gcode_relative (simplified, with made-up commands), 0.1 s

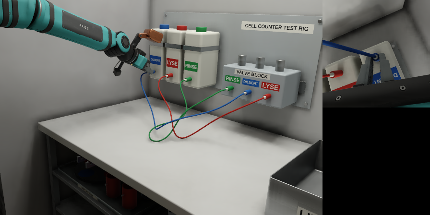R 820 324 179, 79 27 -54, -21 96 17, 14. Camera 168 -813 421, 51 81 -30, 85 -53 3

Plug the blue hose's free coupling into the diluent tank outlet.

G91 G1 X3.5 Y1.7 Z-0.2 A-3.0 B-0.7 C0.1 S0.0
